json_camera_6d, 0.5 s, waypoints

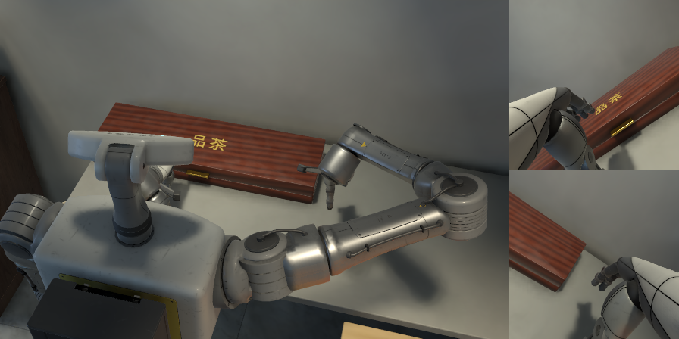R 209 56 1650, -2 69 72, 32 -68 66, 90, tips 10 -2 134, 26 104 136, 7 104 135, -11 43 71. L -224 15 1725, 9 35 93, -23 92 -33, 104, tips 9 10 133, 25 -112 135, 6 -113 135, -11 -113 131. Base. Camera 1382, 2 -70 -72
{"right": {"position": [0.209, 0.056, 1.650], "rotation": [-0.947, -0.244, 0.207, 0.320, -0.678, 0.662], "gripper": 0.090, "thumb": [0.010, -0.002, 0.134], "index": [0.026, 0.104, 0.136], "middle": [0.007, 0.104, 0.135], "ring": [-0.011, 0.043, 0.071]}, "left": {"position": [-0.224, 0.015, 1.725], "rotation": [0.970, 0.182, -0.158, -0.225, 0.918, -0.328], "gripper": 0.104, "thumb": [0.009, 0.010, 0.133], "index": [0.025, -0.112, 0.135], "middle": [0.006, -0.113, 0.135], "ring": [-0.011, -0.113, 0.131]}, "base": [0.000, 0.000, 0.000]}

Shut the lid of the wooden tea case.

{"right": {"position": [0.210, 0.056, 1.651], "rotation": [-0.947, -0.244, 0.207, 0.320, -0.678, 0.662], "gripper": 0.090, "thumb": [0.010, -0.003, 0.134], "index": [0.026, 0.104, 0.136], "middle": [0.007, 0.104, 0.135], "ring": [-0.011, 0.044, 0.071]}, "left": {"position": [-0.263, 0.001, 1.692], "rotation": [0.971, 0.183, -0.155, -0.233, 0.878, -0.418], "gripper": 0.104, "thumb": [0.009, 0.010, 0.133], "index": [0.024, -0.112, 0.134], "middle": [0.006, -0.112, 0.135], "ring": [-0.011, -0.113, 0.131]}, "base": [0.000, 0.000, 0.000]}
